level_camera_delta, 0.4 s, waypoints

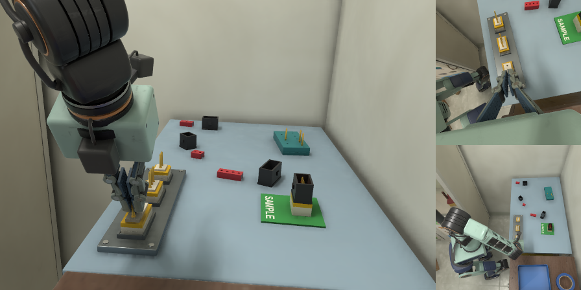R -107 236 465, 3 85 53, 100 0 -5, 3. Base. Camera 301, 1 32 95, 100 -4 0

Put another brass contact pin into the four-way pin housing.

R500501500500500500512 B500500500
